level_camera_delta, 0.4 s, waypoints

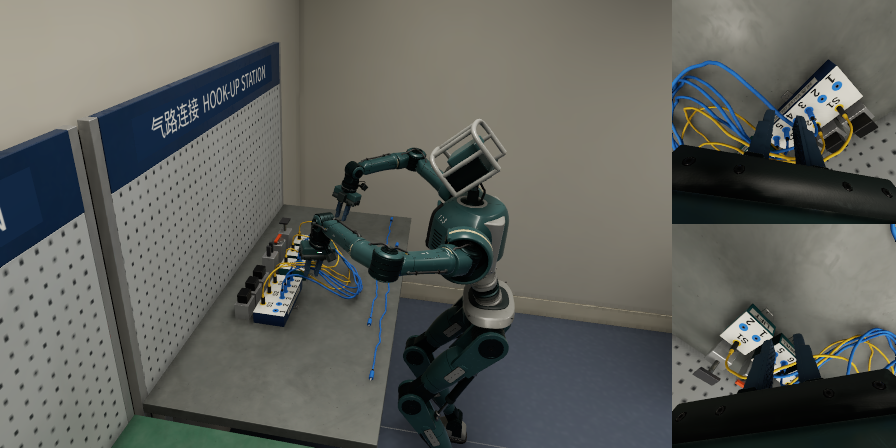R 46 924 1939, -23 97 -3, 77 16 -62, 24. L -58 924 1494, -19 97 13, -94 -15 -30, 24. Base. Camera 1101, 1 44 90, 100 -3 0

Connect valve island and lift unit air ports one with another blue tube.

R606503621534484475500 L603505506458516491500 B500500500
